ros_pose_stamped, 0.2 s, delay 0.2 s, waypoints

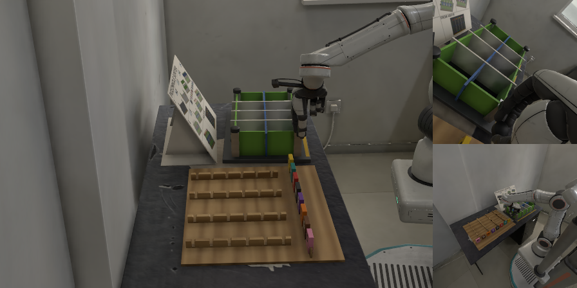R 496 14 144, -1 0 -100, 13 -99 0, 23, tips 22 43 176, 34 86 178, 9 89 177, -14 61 79, -31 59 72. Base. Camera 462 1778 941, 16 -89 -43, -99 -16 -3
pose: {position: {x: 0.4960, y: 0.0137, z: 0.1442}, orientation: {x: -0.998, y: -0.063, z: 0.003, w: 0.002}}
gripper: {position: 0.0228}
thumb: {thumb_x: 0.0216, thumb_y: 0.0432, thumb_z: 0.1763}
index: {index_x: 0.0345, index_y: 0.0861, index_z: 0.1785}
middle: {middle_x: 0.0089, middle_y: 0.0886, middle_z: 0.1770}
ring: {ring_x: -0.0142, ring_y: 0.0606, ring_z: 0.0793}
little: {little_x: -0.0311, little_y: 0.0594, little_z: 0.0723}
base: {forward: 0.0000, left: 0.0000, turn_left: 0.000}

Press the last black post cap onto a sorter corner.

pose: {position: {x: 0.5077, y: -0.0525, z: 0.1525}, orientation: {x: -0.999, y: -0.054, z: 0.002, w: -0.005}}
gripper: {position: 0.0085}
thumb: {thumb_x: 0.0238, thumb_y: 0.0582, thumb_z: 0.1722}
index: {index_x: 0.0322, index_y: 0.0773, index_z: 0.1753}
middle: {middle_x: 0.0087, middle_y: 0.0829, middle_z: 0.1746}
ring: {ring_x: -0.0147, ring_y: 0.0604, ring_z: 0.0792}
little: {little_x: -0.0305, little_y: 0.0593, little_z: 0.0724}
base: {forward: 0.0001, left: 0.0006, turn_left: 0.000}
